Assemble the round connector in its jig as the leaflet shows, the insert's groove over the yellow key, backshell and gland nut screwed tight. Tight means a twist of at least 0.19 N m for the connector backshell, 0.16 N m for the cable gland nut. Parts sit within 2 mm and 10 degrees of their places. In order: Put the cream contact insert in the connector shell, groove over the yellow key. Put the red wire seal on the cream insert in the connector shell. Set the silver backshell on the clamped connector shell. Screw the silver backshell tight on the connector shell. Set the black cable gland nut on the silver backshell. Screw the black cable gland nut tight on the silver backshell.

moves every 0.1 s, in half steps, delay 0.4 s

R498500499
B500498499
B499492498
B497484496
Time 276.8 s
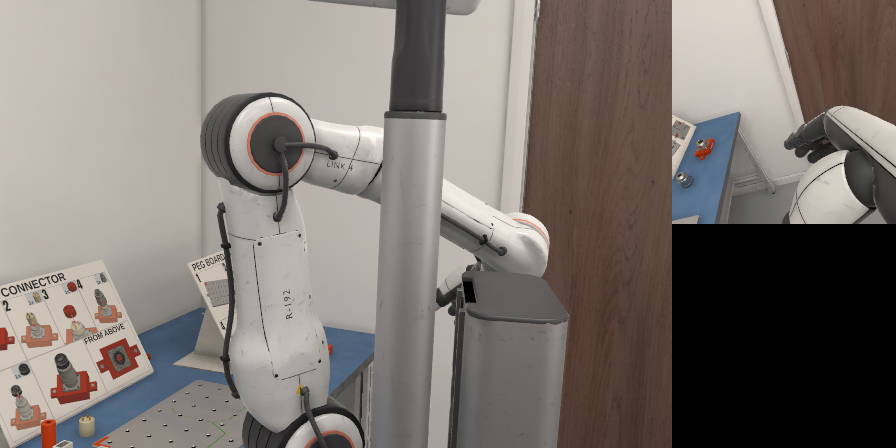C508 R545578529441566546568510573136t521485675i530648677m506649678r482650673l460647646e479501424

B496475494
B495468493
B494460491
B493455489
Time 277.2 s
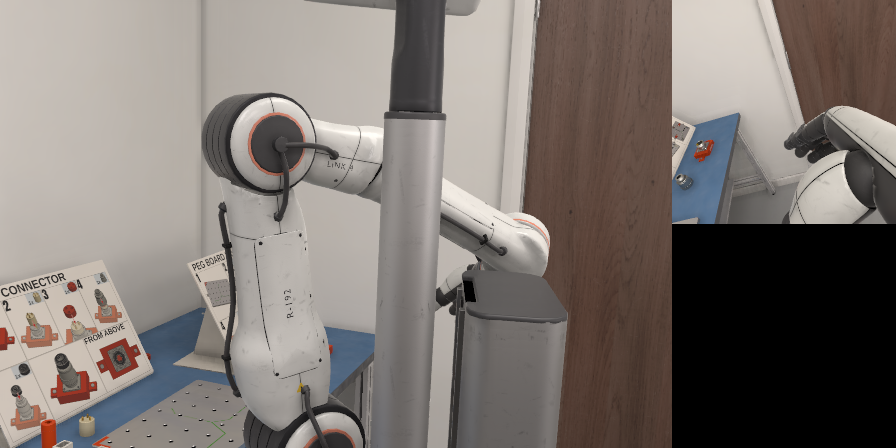C508 R546578530441566547568509573136t521485675i530648677m506649678r482650673l460647646e479501426

B492448487
B491443486
B490439485
B490437485
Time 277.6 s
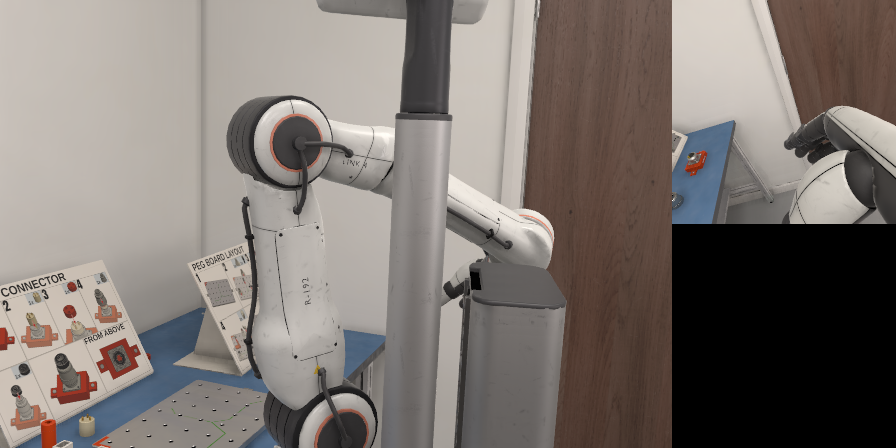C508 R554578544442566548570509571136t521485675i530648677m506649678r482650673l460647646e483501440

R498498499 B490433484
B490433483
B489431483
B489431483
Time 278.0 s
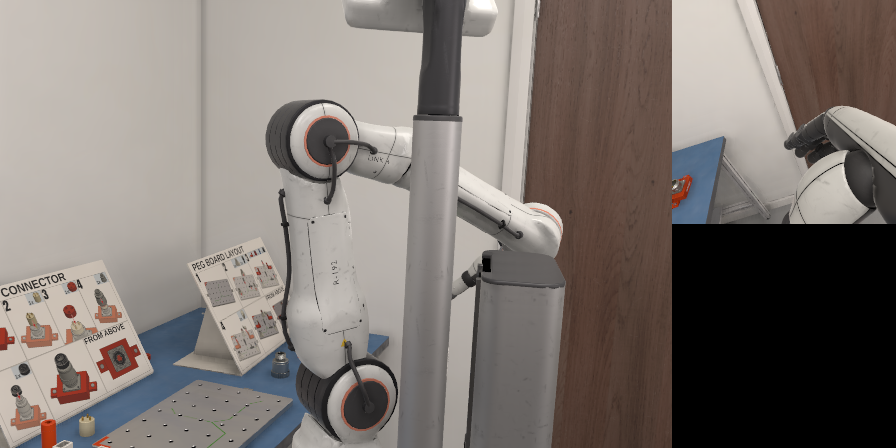C508 R567578567444566551573510568136t521485675i530648677m506649678r482650673l460647646e492501464

B489433484
B489435484
B490440485
B491445487
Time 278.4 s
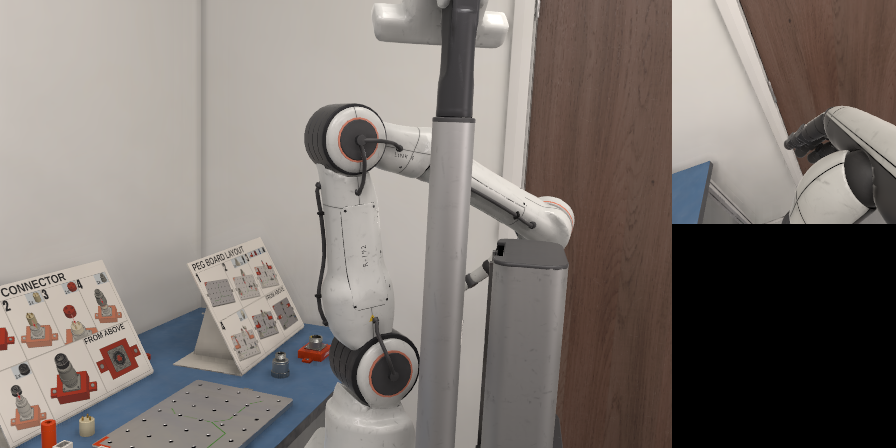C508 R586578596447566554577510563136t521485675i530648677m506649678r482650673l460647646e506501501

B492448488
B493453489
B494461490
B495469492
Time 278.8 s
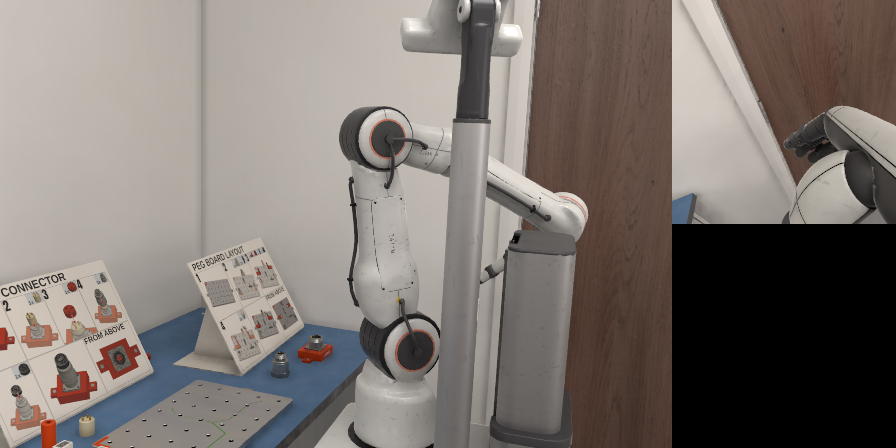C508 R603578618450566556579510560136t521485675i530648677m506649678r482650673l460647646e519501527

B497476494
B498483496
B499492498
hold
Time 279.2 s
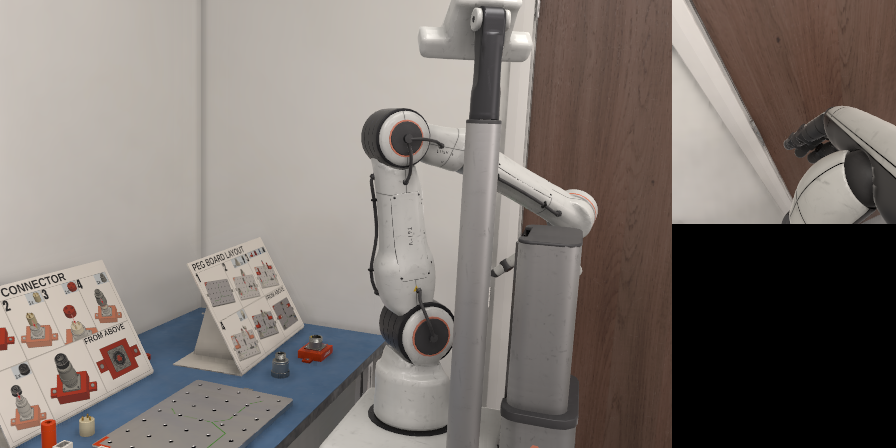C508 R613578631451566557581510558136t521485675i530648677m506649678r482650673l460647646e526501541

hold
hold
hold
hold
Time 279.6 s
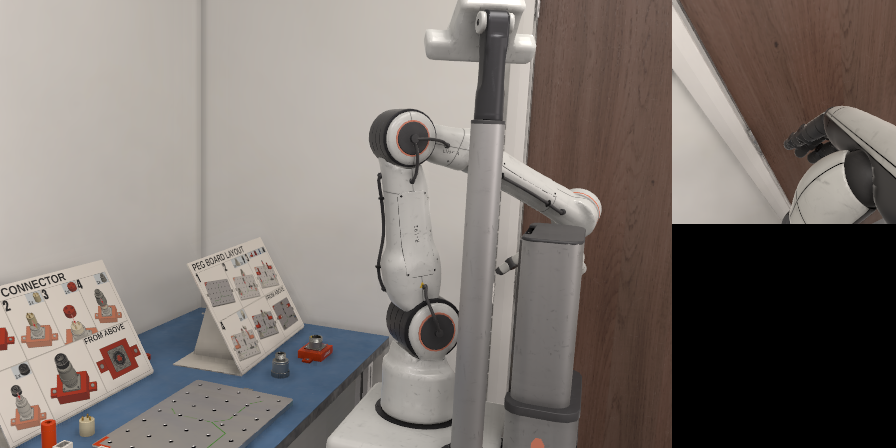C508 R617578636452566558582510557136t521485675i530648677m506649678r482650673l460647646e530501548

Ri499500500m500497500
Ri497500500m500473498r500485502l500497502
Ri494500500m501438479r501441491l502469509
Ri493500499m502425446r502417458l509424494
Rm503448440r503433425l510415454
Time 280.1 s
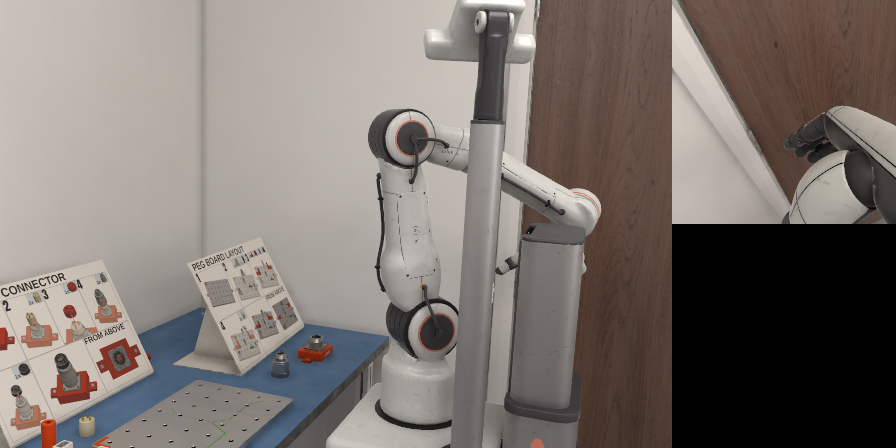C508 R617578635452566558582510557136t521485675i530649677m506648678r482650673l460647646e529501548

Rm502479459r502471437l506449436
Rm501496485l501488453
Rm500499491r501500493l500502483
Ri500501500r501500497l501502492
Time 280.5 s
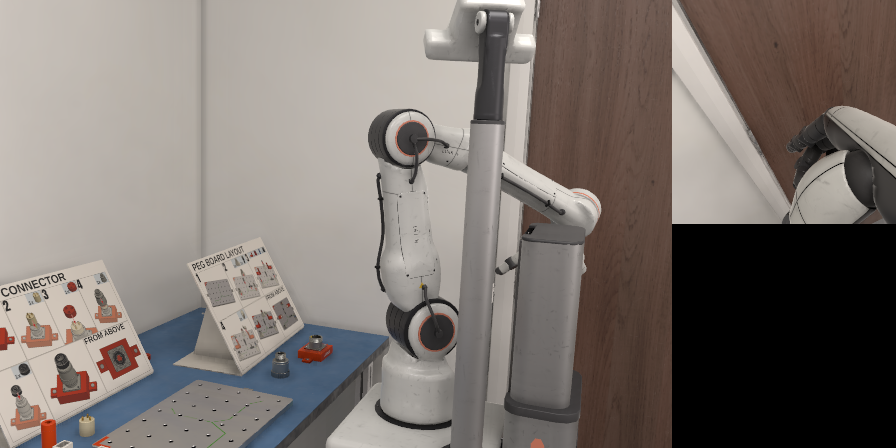C508 R617578635452566558582510557103t521484675i523645677m507572637r484571644l467584648e529501548

R482502499495494503500t500506501i500496500l501501495
R455508498488486505500t500511501i500490500
R428516496483480510500t500514501i500488500
R408522495475474514500t500513500i500489500
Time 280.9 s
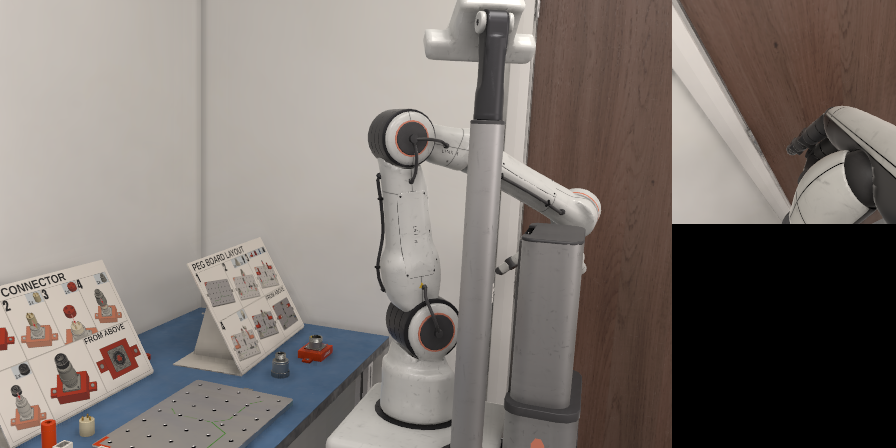C508 R617578635452566558582510557097t521484675i522643678m509562608r486557596l469555589e529501548

R394526493468470518500t500512500i500488500
R388528491465468519500t500512500i500488500
R384528490463466521500t500512500i500489500
R382528491460466522500t500511500i500488500
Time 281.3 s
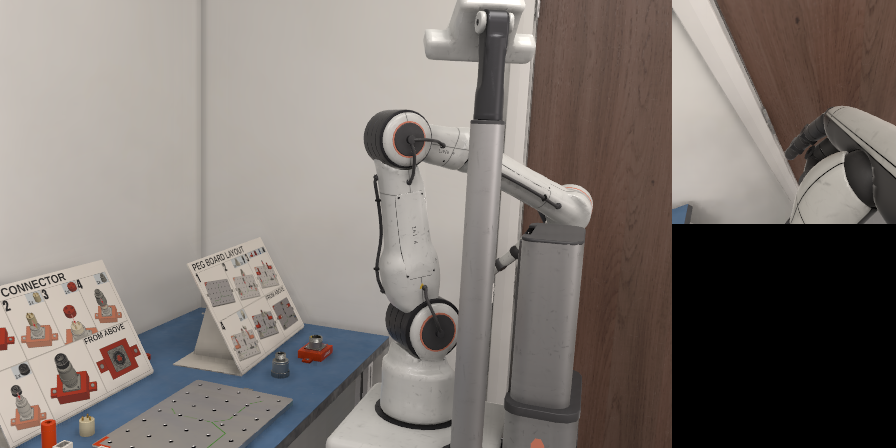C508 R602582633440569542572523565074t522500677i522630678m509562606r486557594l470556585e527501545

R377530492457466521500t500510500i500488500
R380530491455466518500t500510500i500490500
R378528490456468517500t500510500
R374528489455468512500t500502500i500495499m500500499
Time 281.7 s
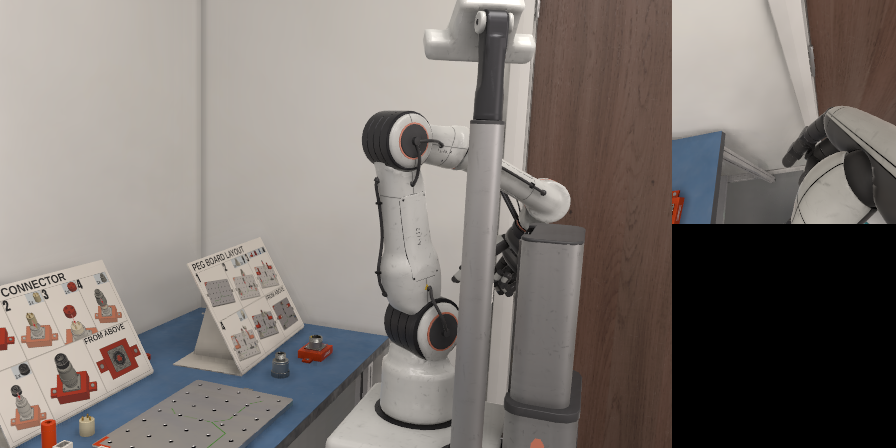C508 R575588629424565506550551569052t522515677i522614678m509562606r486557594l470556585e529501541

R380524484457468506500t501514498i501483497m500500496r499501497l500500497
R381522481458468503500t499502500i499500500m500501500r499500500l501500500
R385520480460470495500t500508499i500496500m501500500r500500499l500500499
R391518480466470488500t499496501i499509501m500500503r500500502l500500501
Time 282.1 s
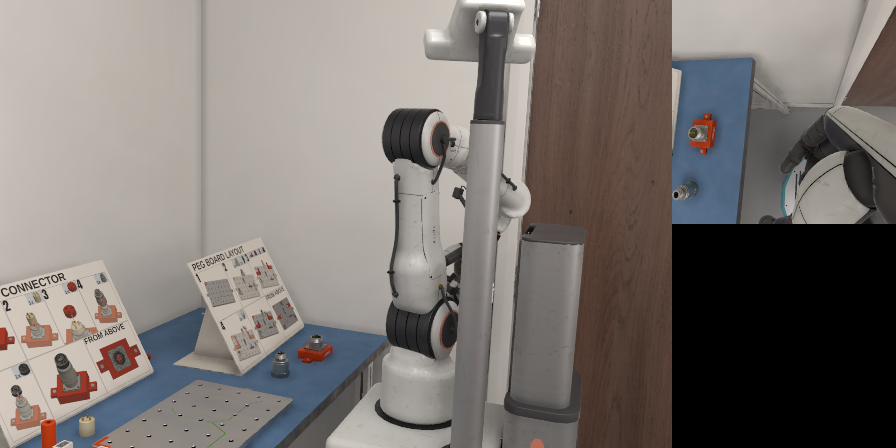C508 R548594624421552467528578557036t522526677i522604678m509562605r486557594l470556585e538500543

R396516477471470485500m500500501r500500501l500500501
R397516475476472483500
R397514475481474480500
R397512473486474477500
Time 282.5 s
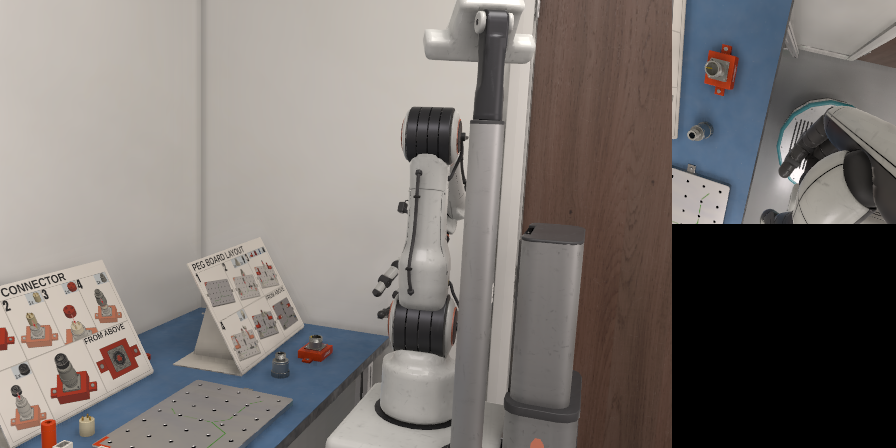C508 R524598617435541436521591536027t521533676i522599678m509562605r486557593l470556584e544499551

R398512471492474477500
R395510468496474478500
R390510464502474480500
R387510458506474479500
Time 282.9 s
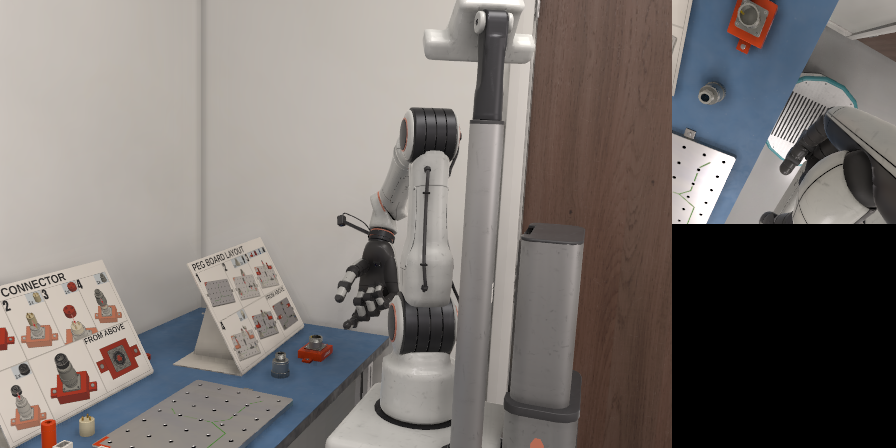C508 R503601610458538418530591527033t521529677i522604678m509562605r486557594l470556585e543500561

R386512453510476480500
R386514449516476482500
R384516446520476481500
R383518444526480482500
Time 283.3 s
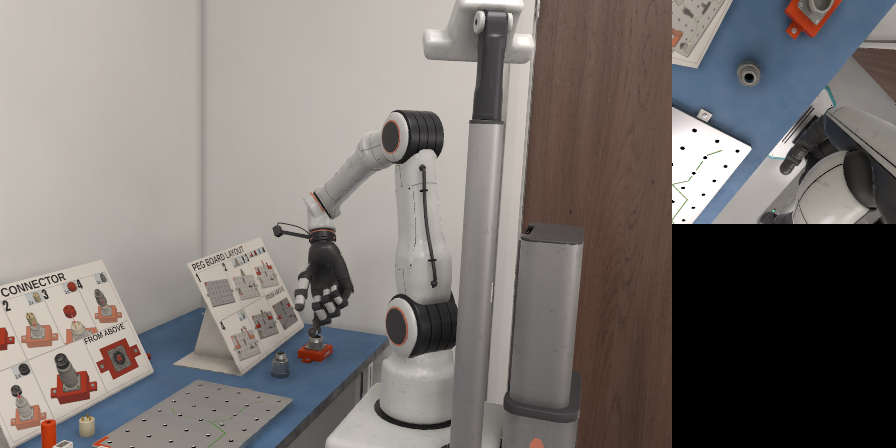C508 R481604602485544412540585535033t521529677i522604678m509562605r486557594l470556585e534501568

R377520442532482484500
R377520442537482488500
R380520447540484493500
R377520448544488500500
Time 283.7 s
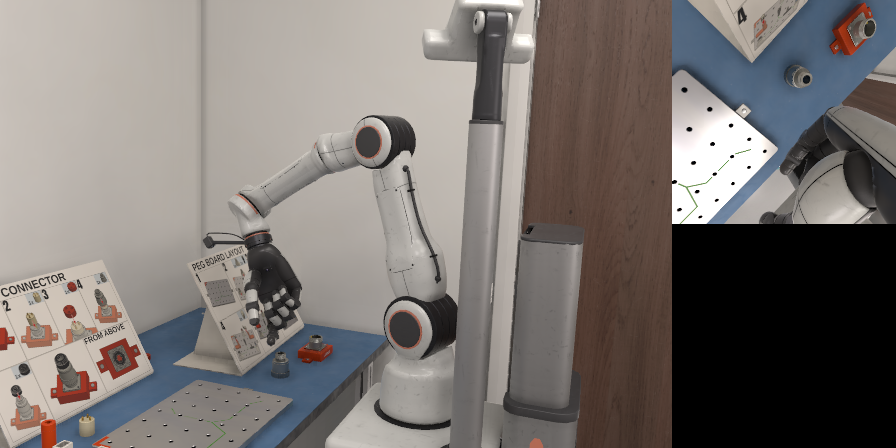C508 R458608591510558419544570556033t521529677i522604678m509562605r486557594l470556585e519505570

R379518451544490506500
R383514452545492511500
R386512449544494515500
R386512441540494520500
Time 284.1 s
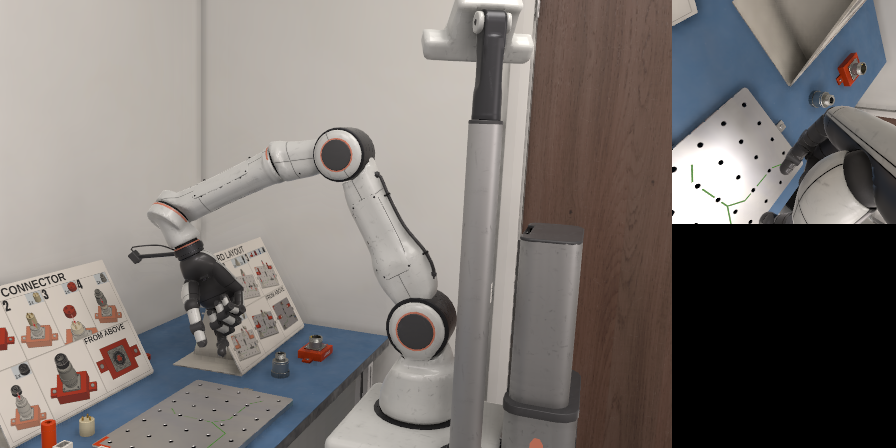C508 R431614580525578443540545580033t521529677i522604678m509562605r486557594l470556585e501512564

R393512436537494523500
R405510431533496524500
R422510436526496524500
R437514443521496523500
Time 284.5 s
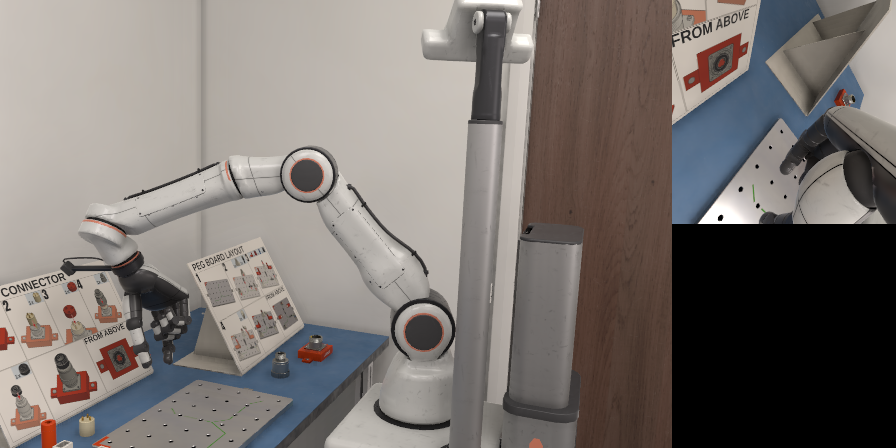C508 R405618570521594473532519593033t521529677i522604678m509562605r486557594l470556585e486521554

R456518456514496516500
R473520471509496513500
R485518485504498509500
R495508495
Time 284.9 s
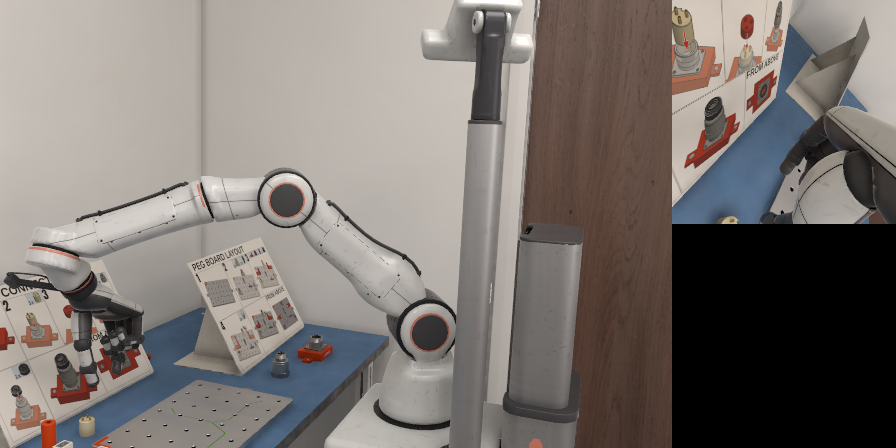C508 R387621557506600496527503596033t521529677i522604678m509562605r486557594l470556585e478530542

R500500500499500502500
hold
hold
hold
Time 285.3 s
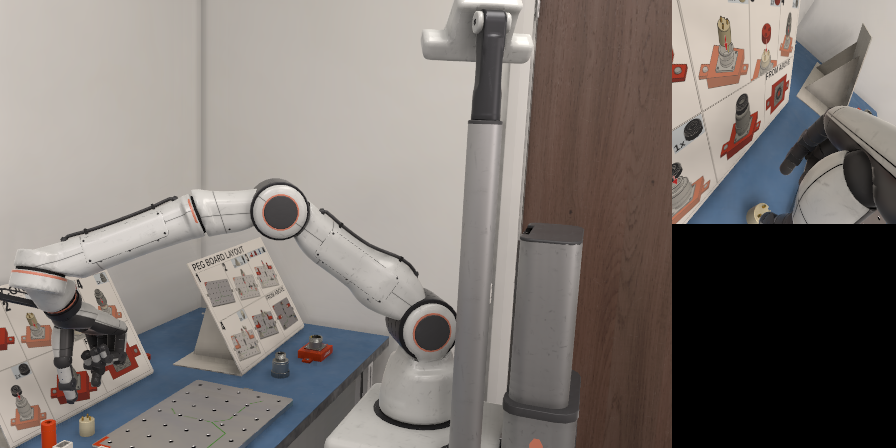C508 R382625552501600500526500597033t521529677i522604678m509562605r486557594l470556585e476533539

hold
R505496504
hold
R503496503
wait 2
R507514496t500504500i500499500
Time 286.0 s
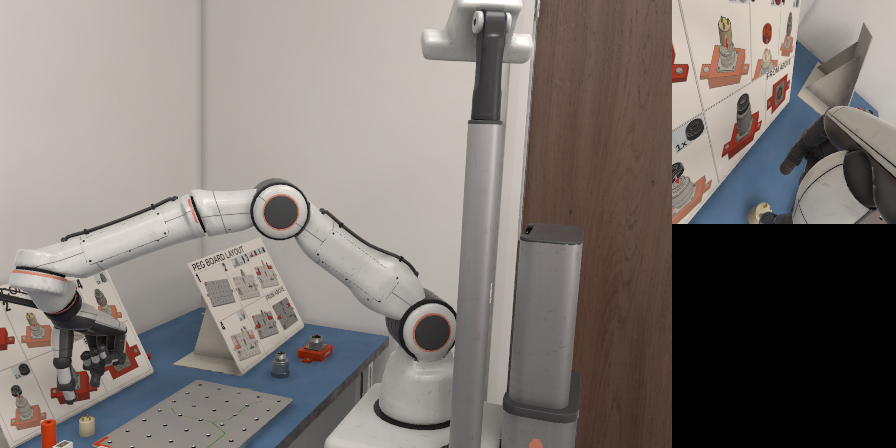C508 R382625552500600500526500597033t521529677i522604678m509562605r486557594l470556585e476533539

R511532491t500506500i500496500
R512542487t500506500
R510542488t500505500i499496500
R509538492499500502500t500504500i499496500
R507532496t500504500i500496500
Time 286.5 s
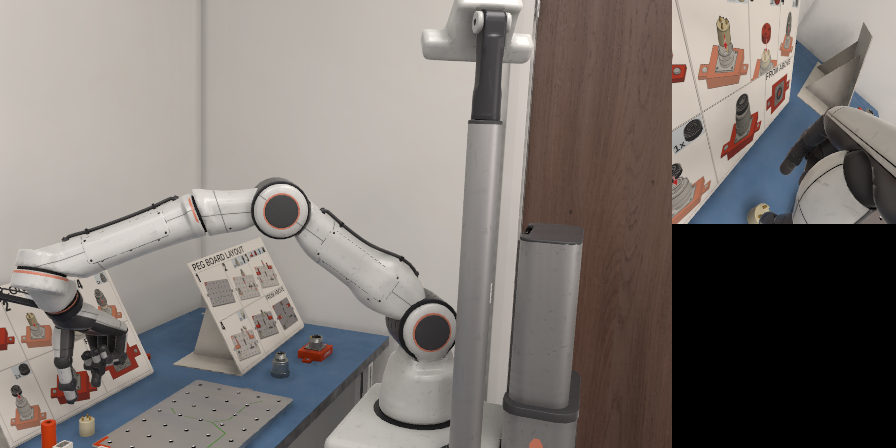C508 R382626552500600500526500597032t521530677i522604678m509562605r486557594l470556585e476533539

R505520497t500504500i500495500
R502512499t500504500i500495500
R502506501t500504500i500495500
Rt500504500i500495500
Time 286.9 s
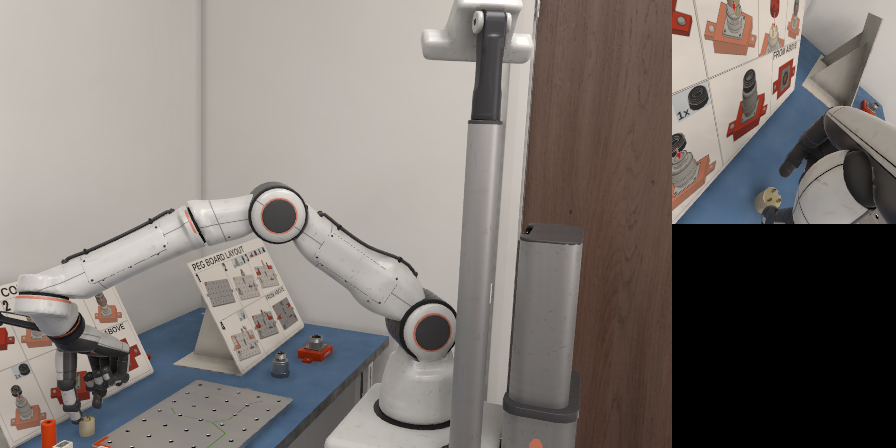C508 R384637550500600500526500597022t521537677i521599678m509562605r486557594l470556585e475535537

Rt500504500i500495500
Rt500505500i500495500
Rt500500499i500499500
Rt500509497i501491497m500500498r500501498l501500498
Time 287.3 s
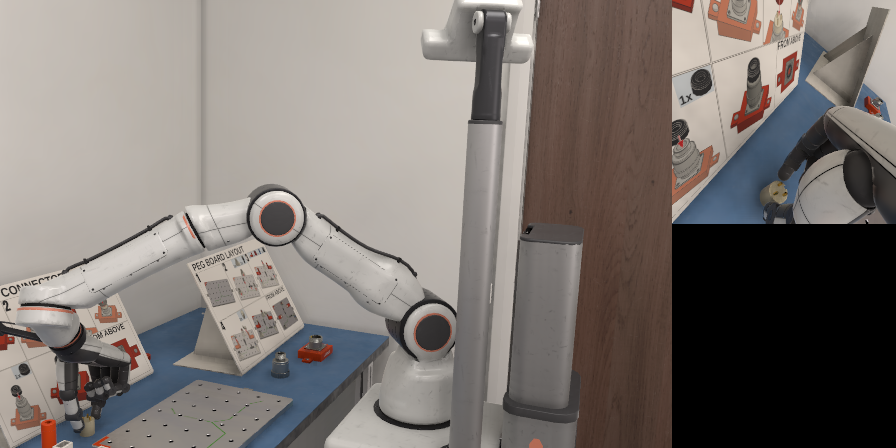C508 R384640549500600500526500597015t522542677i522594678m509562605r486557594l470556585e474536537

Rt501518494i502482494m500499495r500500496l501500496
Rt502525492i503476492r500500496
Rm500500495r500500496l501501496
Ri504478493m500500495r500500496l501501496
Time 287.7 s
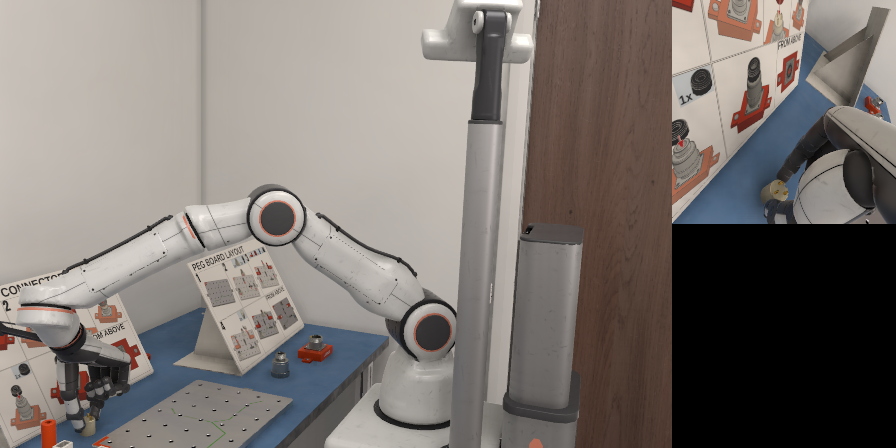C508 R384640549500600500526500597011t522544677i522591679m509562605r486557594l470556585e474536537

Rr500501496
Rm500500496r500501496l500501497
Rm500500496r500501496l500501497
hold
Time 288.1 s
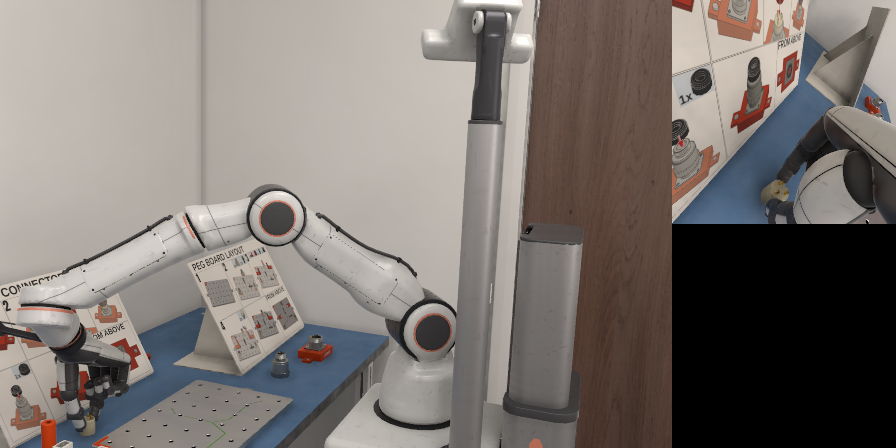C508 R384640549500600500526500597008t521546676i522588678m509561600r486557589l470556580e474536537

Rt504523492m500501496r499501497l500501497
R501492502500502500500
R503470503500508500500t504523493m500501497r500502498l500501498
R510450509500516500500
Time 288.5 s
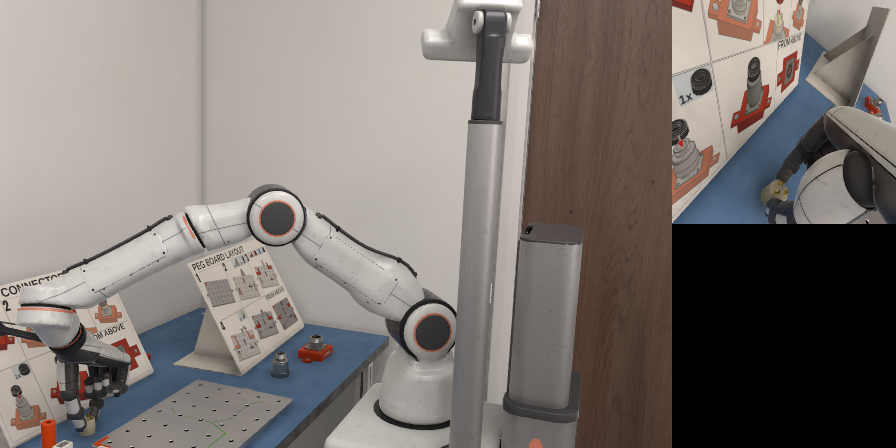C508 R384640549500600500526500597008t521546676i523589678m509562594r486558583l470558575e474536537

R534448535500526500500i503477492m500501499r500502498
R562460566500536500500
R580472585498544499500
R588478592498548499500
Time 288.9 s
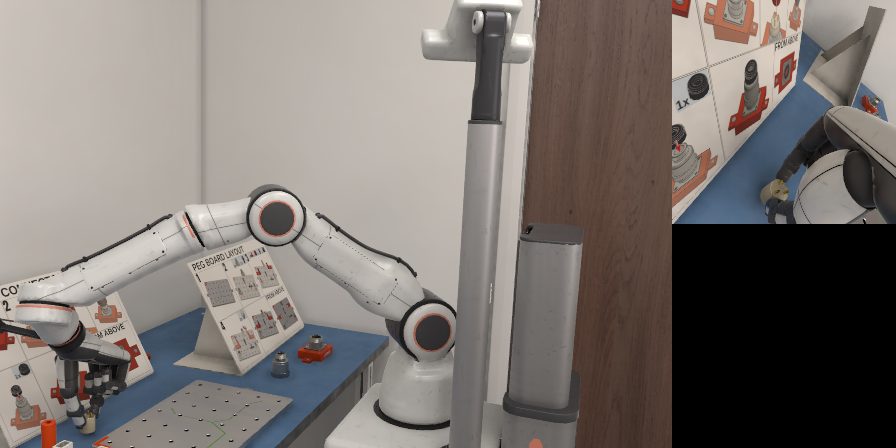C508 R385637550500600500529500596008t522546676i523589678m510563590r486559581l469559573e474535537

R594482595501550498500
R592482595501548496500
R590484594501548496500
R592484595501550498500
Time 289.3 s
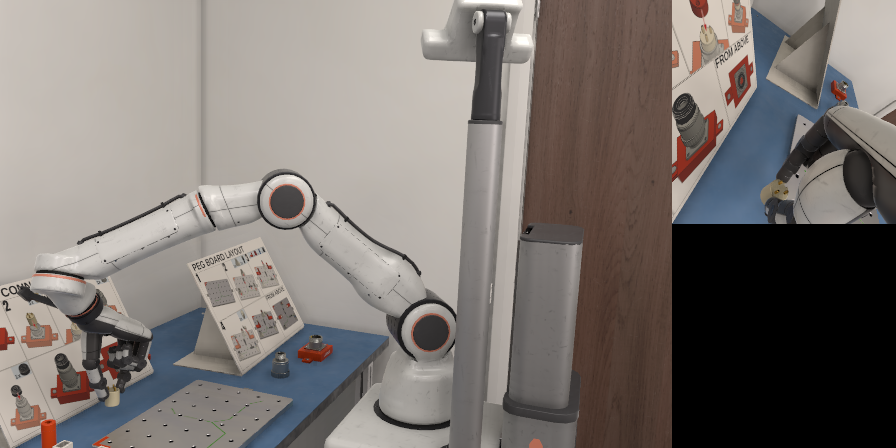C508 R395628562499600500552501586009t522546676i522589678m510564589r486560580l469559572e480528544

R592482595501548498500
R592480595499548496500
R592480595499550496500
R592482595501548498500
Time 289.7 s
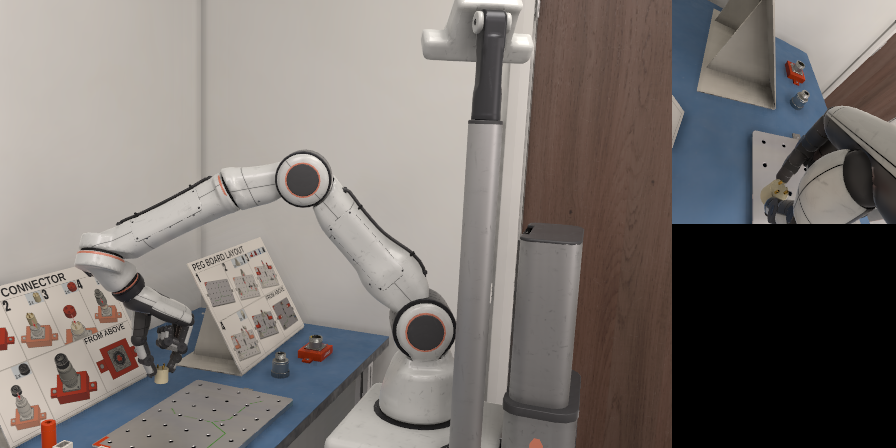C508 R417624585498600500582501557009t522546676i522589678m510564589r486560580l469559572e490518557

R595482598501548496500
R593480597501550496500
R590482592501550498500
R592482593501548498500
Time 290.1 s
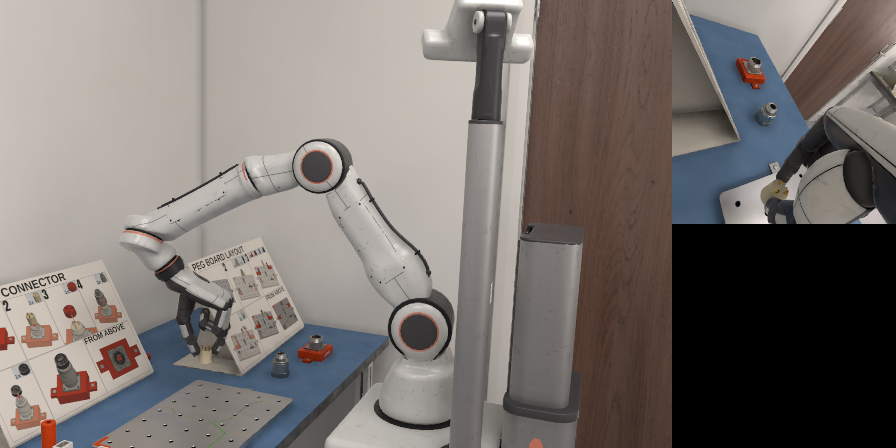C508 R434621603499600499596502528009t522546676i522589678m510564589r486560580l469559572e496515565

R592484593501546498500
R594484595501548496500
R592486593501548496500
R588488592501548498500
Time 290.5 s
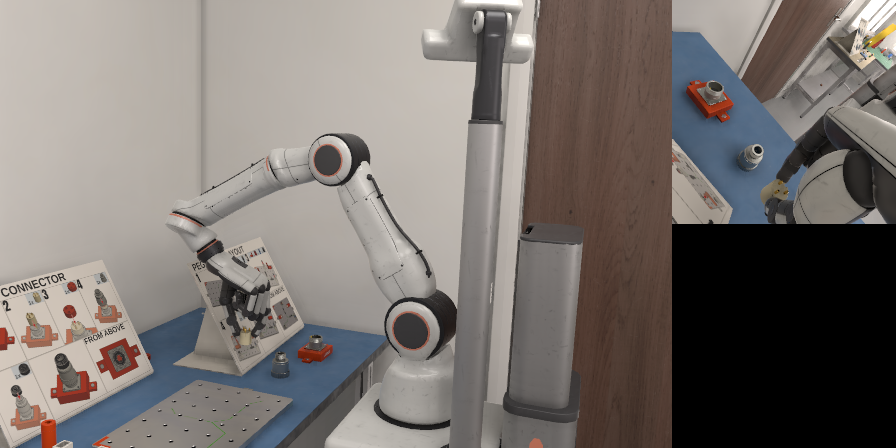C508 R453617624499600499600501490009t522546676i522589678m510564589r486560580l469559572e504512576

R586488587502546499500
R579490579502542499500
R567496565501534498500
R552502550501526498500
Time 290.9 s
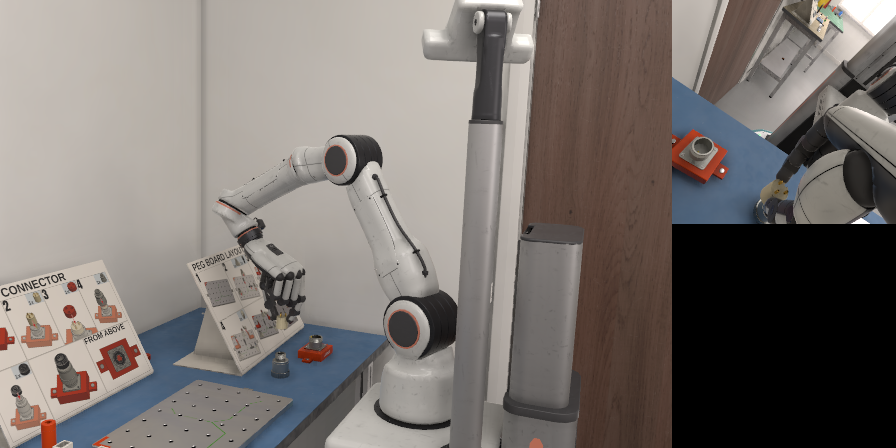C508 R473613645499600499590500456009t522546676i522589678m510564589r486560580l469559572e510514587

R529516529502518499500
R510524509502510499500
R501518498
hold
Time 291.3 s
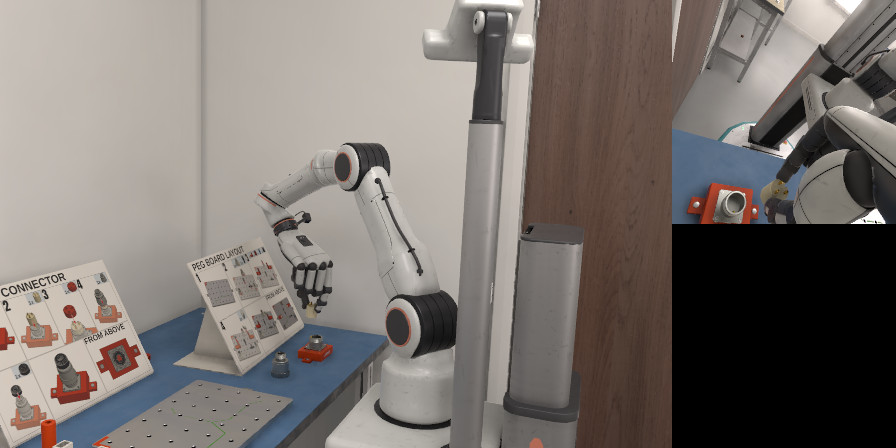C508 R491612664499600499569500428009t522546676i522589678m510564589r486560580l469559572e516519601

hold
hold
hold
hold
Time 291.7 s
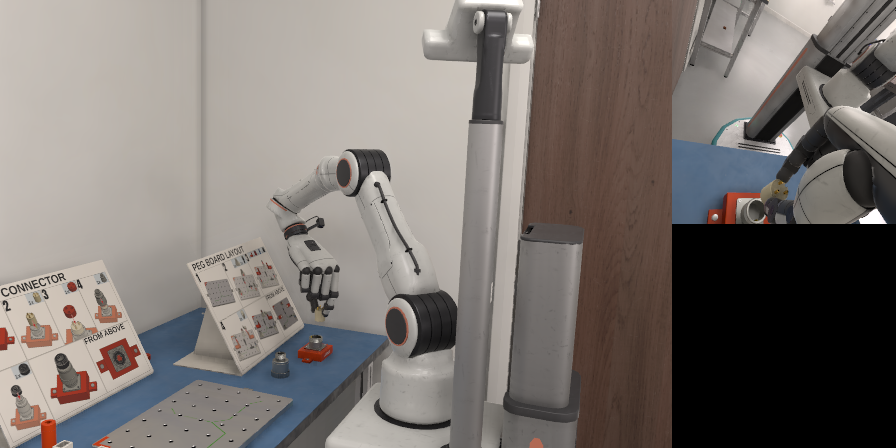C508 R493616667500600499564499423009t522546676i522589678m510564589r486560580l469559572e516521603

R501498496
R500498494
hold
hold
hold
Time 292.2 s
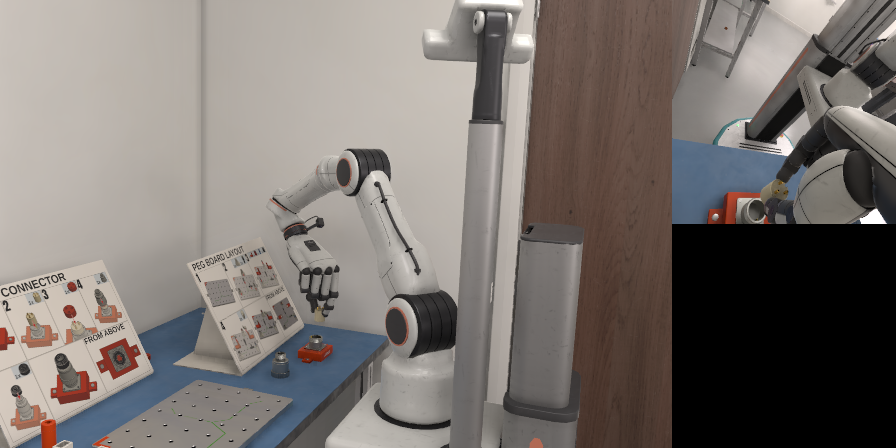C508 R493615667500600500564500423009t522546676i522589678m510564589r486560580l469559572e516521603

R496514501
R491532502
R489538503
R491532502
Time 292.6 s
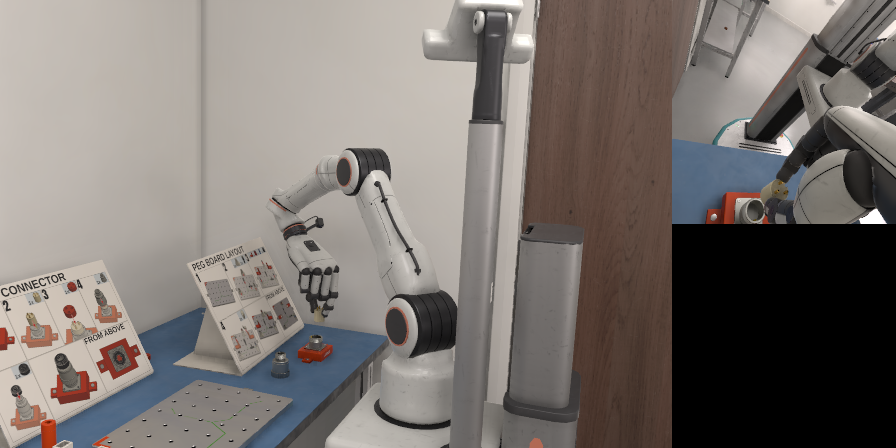C508 R493615666500600500564500423009t522546676i522589678m510564589r486560580l469559572e516521603

R496524499
R501518498
hold
R501500498
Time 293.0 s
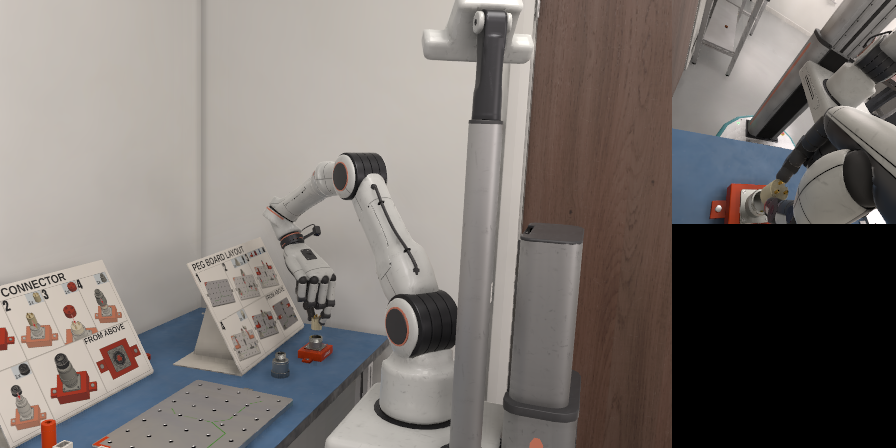C508 R491623667500600499564499423009t522546676i522589678m510564589r486560580l469559572e514524606

hold
hold
R503498497
R503500497
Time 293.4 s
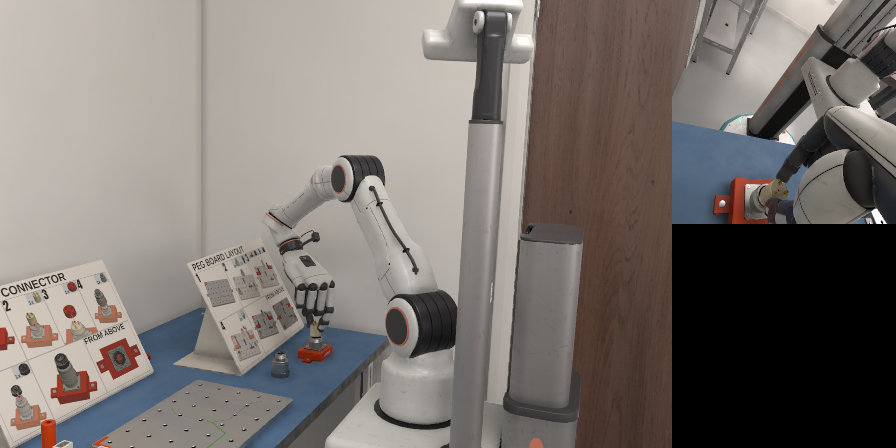C508 R490626667500600499564499423009t522546676i522589678m510564589r486560580l469559572e513525606

R501502496
R501502496
R501502496
hold
R501502498
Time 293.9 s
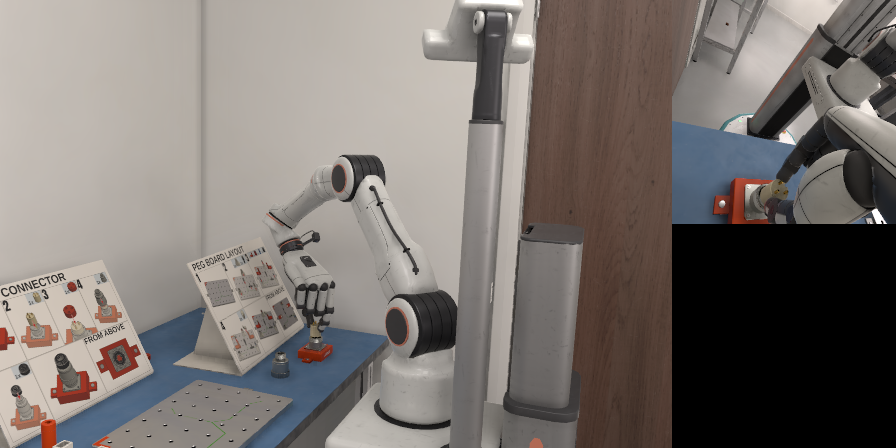C508 R491626667500600500564500423009t522546676i522589678m510564589r486560580l469559572e514524606

hold
R501498498
hold
hold
